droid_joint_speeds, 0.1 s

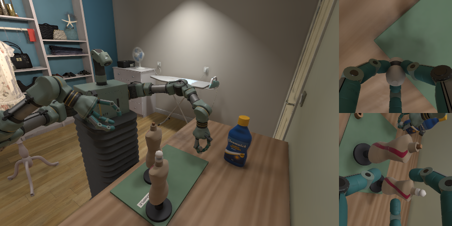R joints 86 61 -44 126 -103 87 -142, 440 -170 351, 45 66 -61, 85 -10 52, 53, tips 0 -32 147, 27 16 146, -34 19 146. L joints 104 28 -118 66 -98 88 -83, 632 238 88, 5 1 -100, -2 -100 -1, 18, tips 0 17 146, 14 -9 146, -15 -9 146. Torso joints 452. Base. Camera 990 -461 647, -60 69 -40, 75 66 3

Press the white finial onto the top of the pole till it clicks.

[0.00, 0.00, 0.00, 0.00, 0.00, 0.00, 0.00, 0.63, 0.000, 0.000, 0.000, 0.000, 0.000, 0.000, 0.000, 0.000, 0.000, 0.33, -0.12, 0.07, 0.29, 0.04, 0.26, 0.25, 0.98, 0.000, 0.000, 0.000, 0.000, 0.000, 0.000, 0.000, 0.000, 0.000, 0.000, 0.000, 0.000, 0.00]
